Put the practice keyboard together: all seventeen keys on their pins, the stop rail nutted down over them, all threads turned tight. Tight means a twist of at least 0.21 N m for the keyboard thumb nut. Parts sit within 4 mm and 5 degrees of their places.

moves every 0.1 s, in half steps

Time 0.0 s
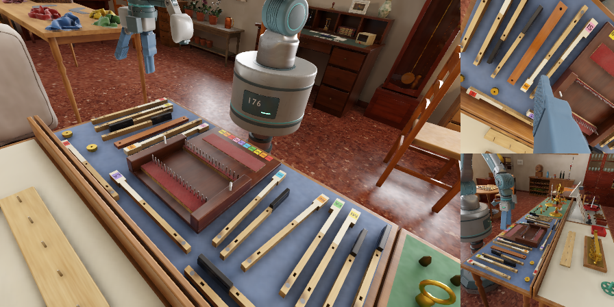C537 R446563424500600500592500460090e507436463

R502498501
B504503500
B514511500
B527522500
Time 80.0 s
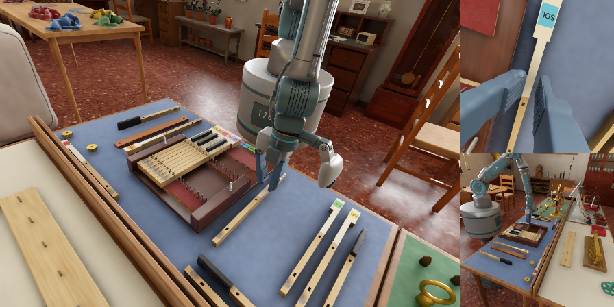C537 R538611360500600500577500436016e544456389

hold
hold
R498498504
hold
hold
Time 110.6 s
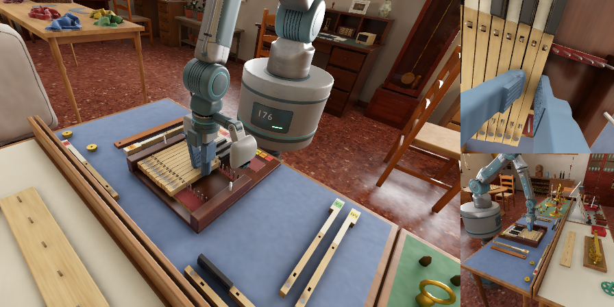C537 R493610369502600498574497433017e514458401

R505454498
R511434496
R523436484
R540452469
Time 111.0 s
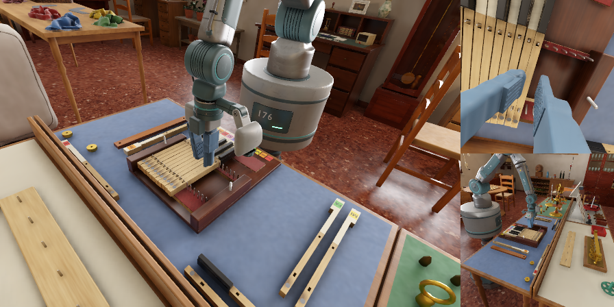C537 R495600368502600498574497433017e519451406

R559474450
R577488436502500501500
R586496429
R589498428
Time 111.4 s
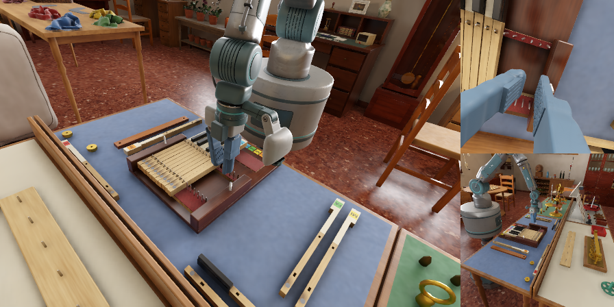C537 R509597356502600499574498433017e529450401

R587498427499500502500
R589498428
R590498426
R588498425
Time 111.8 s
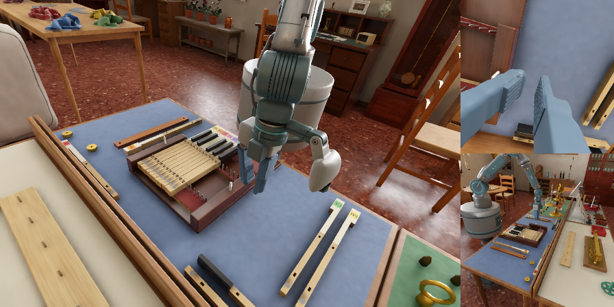C537 R527597341500600500574500433017e541453393

R587502427
R586510429
R584526430500500500500
R577544434
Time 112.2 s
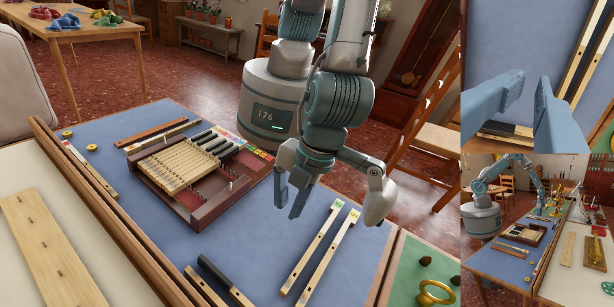C537 R544599326500600500574500433017e551460385

R569556443
R556558453
R537540470
R517522486
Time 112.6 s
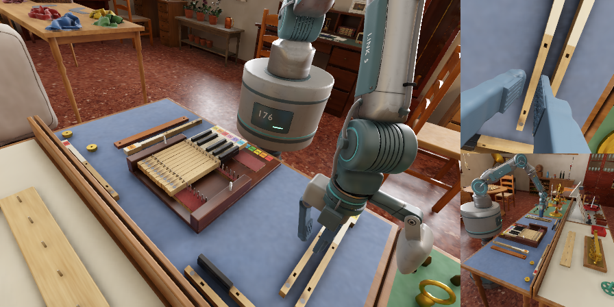C537 R556610316500600501574501433017e558472377

R503504497
hold
hold
R499498502
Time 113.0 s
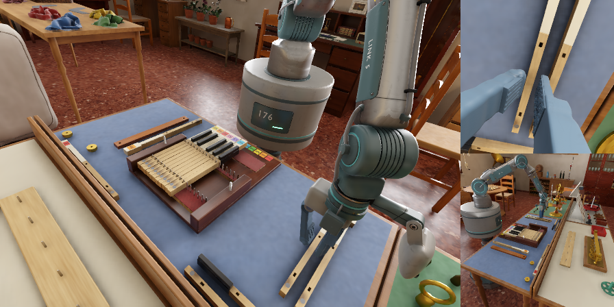C537 R557611316500600500574500433017e558472376

hold
hold
hold
R497496503
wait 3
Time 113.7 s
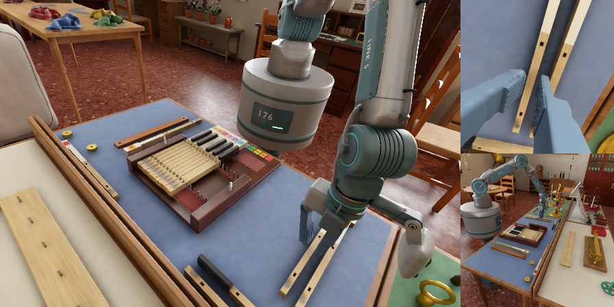C537 R556611316500600500574500433017e558472376

R500506504
R500516504500498500500
R500524504
R498526504
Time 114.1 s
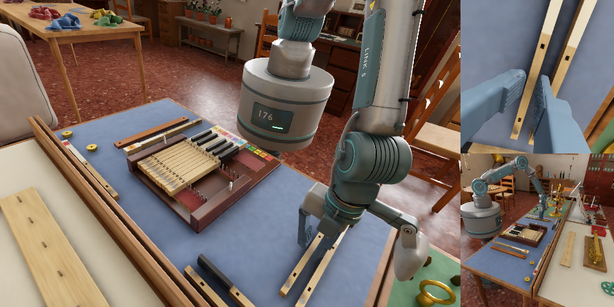C537 R556615316500600500574500433017e558474375

R496526505
R496524505
R497516503
R498508504
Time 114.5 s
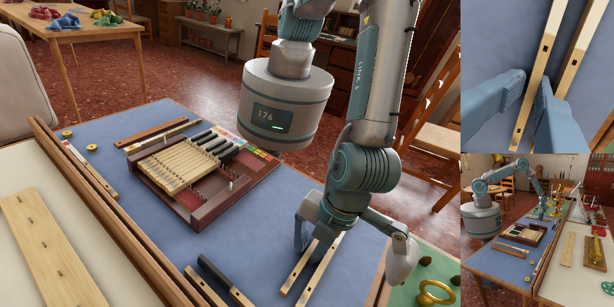C537 R556620316500600500574500433017e557478373

R499502502
hold
R499498502
hold
hold
R499498502500500500483
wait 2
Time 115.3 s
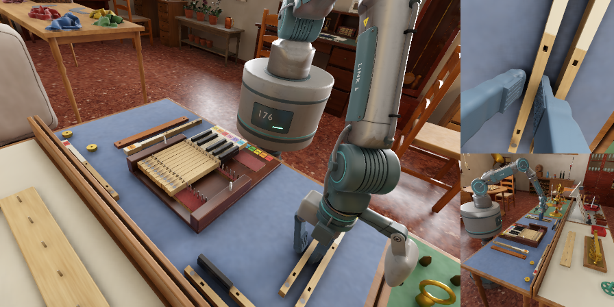C537 R556620316500600500574500433015e557478373

hold
hold
hold
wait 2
R499490502
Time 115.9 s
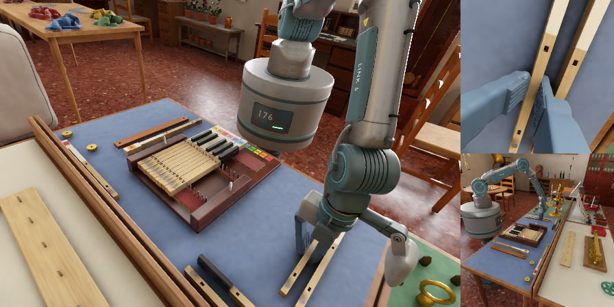C537 R556620316500600500574500433011e557478373

R498478504
R491450511
R480426520
R460410535
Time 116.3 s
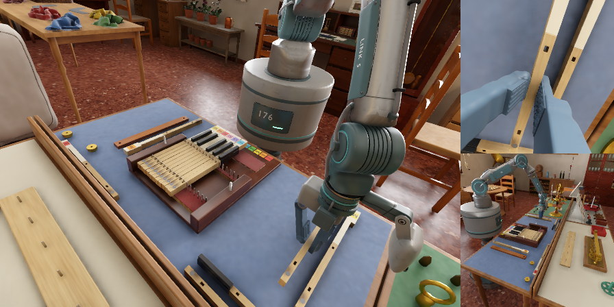C537 R553610319500600499575500433011e556471377

R443414549
R427428562
R421448570500500500500
R414470576
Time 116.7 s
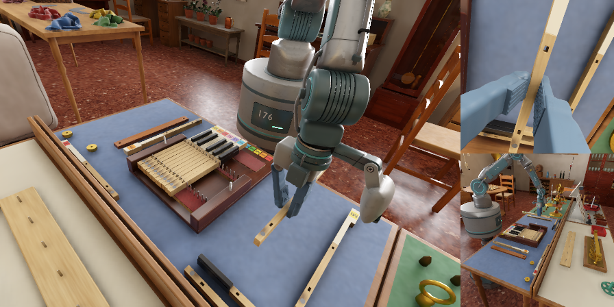C537 R539597331501600499575499433011e549457387

R411488577500500500500
R409496578
R411498579500502500500
R411496579
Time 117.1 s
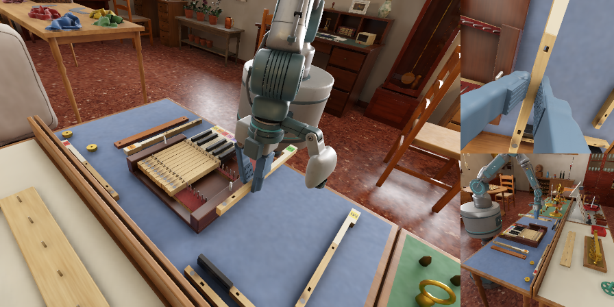C537 R521596346501600498574498433011e538452395

R411498579500500500500
R411502577
R414508576500500500500
R423524566
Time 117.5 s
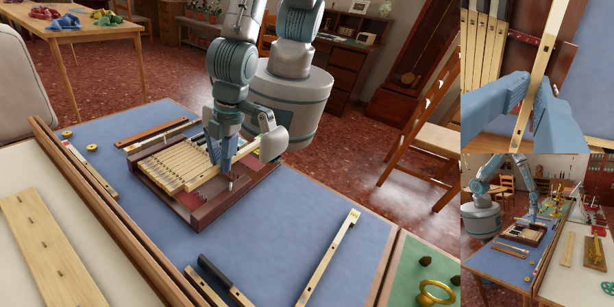C537 R505597359502600498574497433011e526450402

R436538557
R458536536
R480524522
R494508508
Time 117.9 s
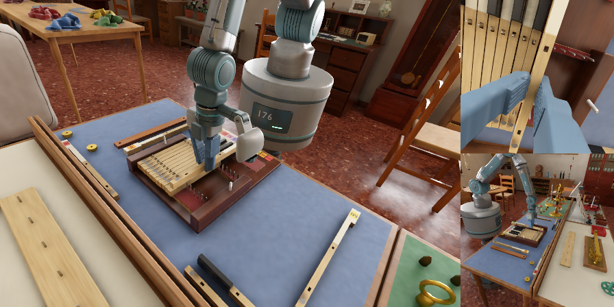C537 R496604367502600498574497433011e518453403

R501502503500500500500
hold
hold
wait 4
R504498500
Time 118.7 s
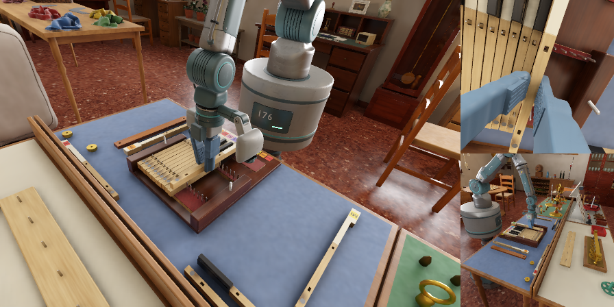C537 R496605367502600498574497433011e517454403

hold
hold
hold
R499502502
R499506502
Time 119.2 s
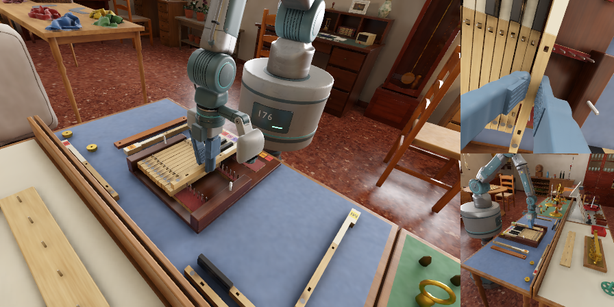C537 R496605367502600498574497433011e517454403

R502510501
R502512501
R502514501
R501514503
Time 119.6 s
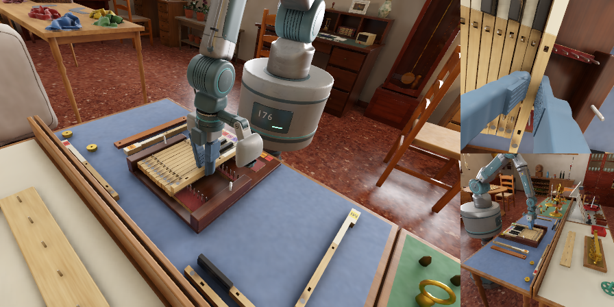C537 R496607367502600498574497433011e516456401

R501514503
R502512501
R502506501
hold
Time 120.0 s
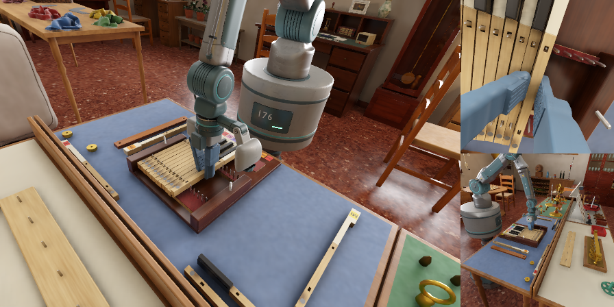C537 R496611367502600498574497433011e516458400

hold
R501498503500500500510
R502498501500500500507
hold
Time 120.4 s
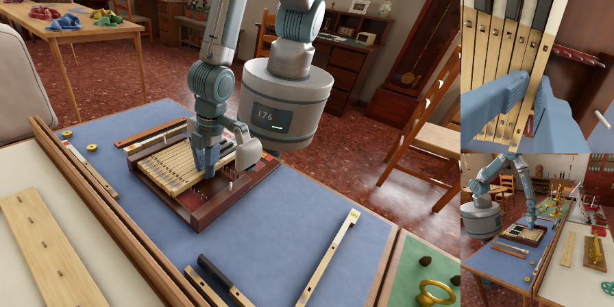C537 R496610367502600498574497433016e516458400

hold
hold
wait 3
R502492501
R503478499
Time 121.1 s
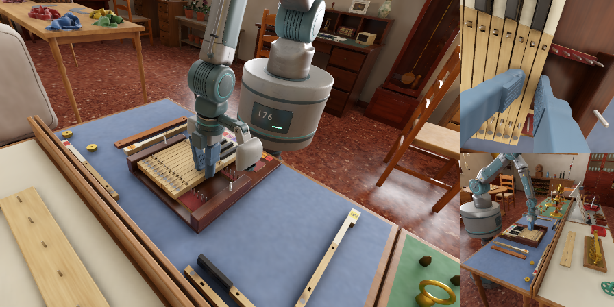C537 R496609367502600498574497433018e516458400

R505452498
R509432495
R526436481
R545454463
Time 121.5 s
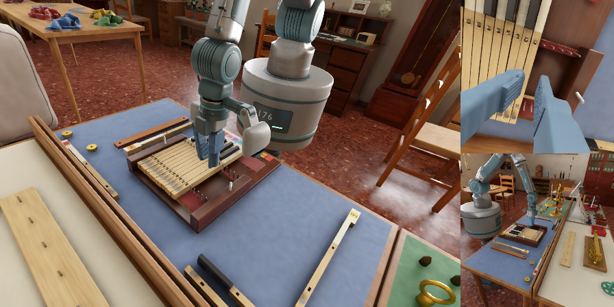C537 R499598364502600498574497433018e521450405

R567476442502500501500
R579490430
R590498424
R591498422
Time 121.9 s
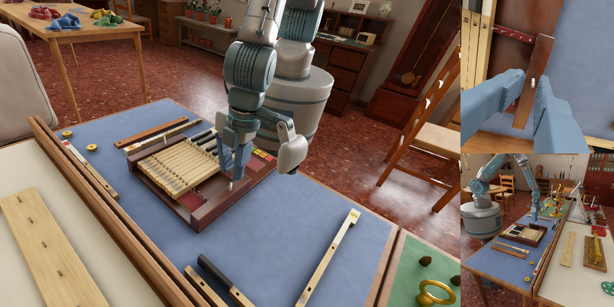C537 R515597350501600499574498433018e532450399

R591498422500500500500
R590498424
R590498424
R589498421
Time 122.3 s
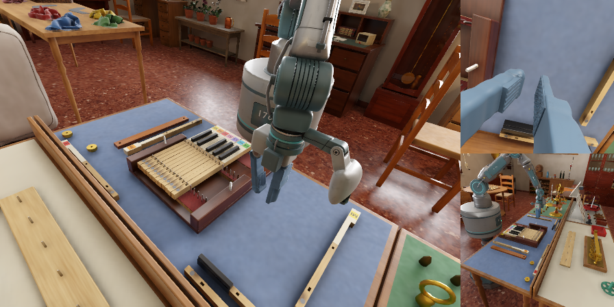C537 R533597335501600500574499433018e543454391

R589500423500500500500
R589506423
R586522424
R582542429
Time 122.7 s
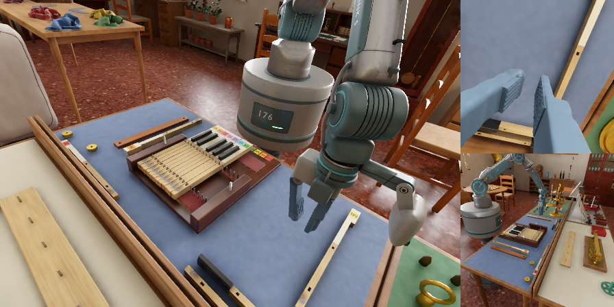C537 R551600319500600500574500433018e554462383

R571556438
R560560448498500499500
R540546465
R521526481
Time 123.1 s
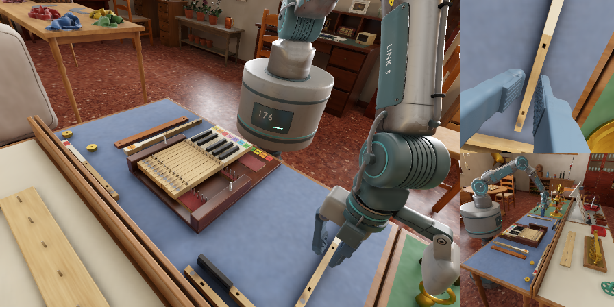C537 R562611309500600501574501433018e561475375

R506508496498500499500
R500500500
hold
hold
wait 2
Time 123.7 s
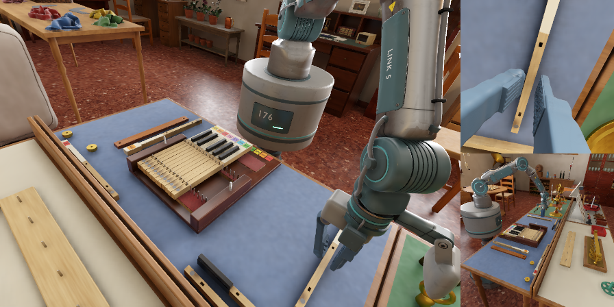C537 R562611309500600500574500433018e561476374

R496496505
hold
hold
hold
R500506500
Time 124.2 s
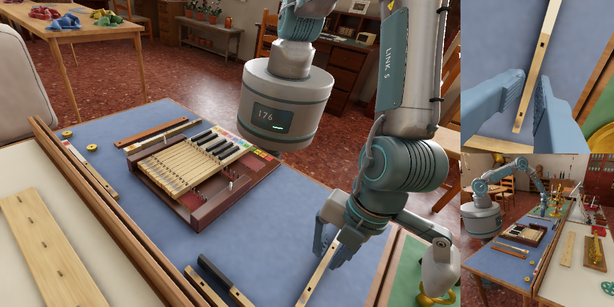C537 R562611309500600500574500433018e561476374

R501516503
R501524503
R498526504
R496526505
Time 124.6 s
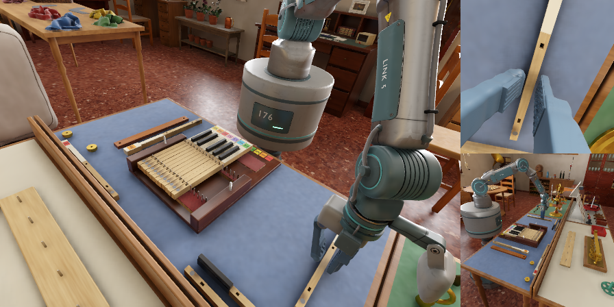C537 R562616309500600500574500433018e561479373

R495524507
R496516505
R498510504
hold
